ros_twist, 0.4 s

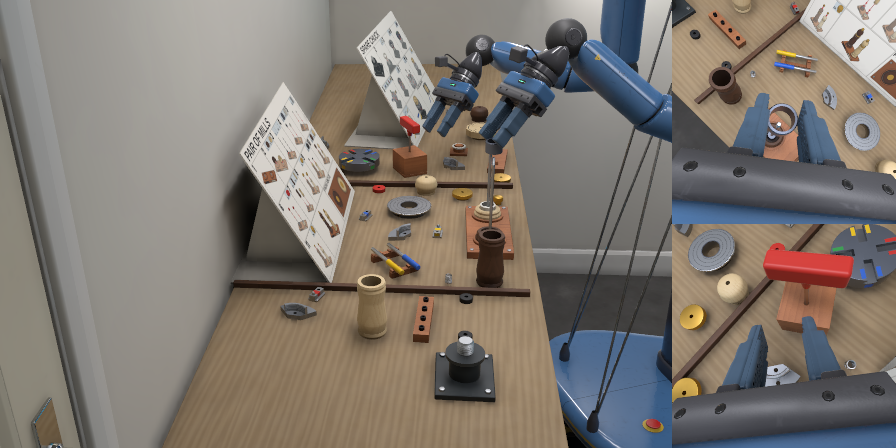R 478 -297 923, 64 32 -70, 45 -90 -1, 37. L 524 125 1058, 69 17 -71, 23 -97 0, 31. Base. Camera 1161 1468 1614, -21 -87 -45, -97 25 -4

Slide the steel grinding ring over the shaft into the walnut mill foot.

right_twist: {linear: {x: 0.022, y: -0.175, z: -0.086}, angular: {x: -0.02, y: 0.00, z: -0.47}}
right_gripper: {position: 0.037}
left_twist: {linear: {x: 0.000, y: 0.000, z: 0.000}, angular: {x: 0.00, y: 0.00, z: 0.00}}
left_gripper: {position: 0.021}
cmd_vel: {linear: {x: 0.000, y: 0.000}, angular: {z: 0.000}}
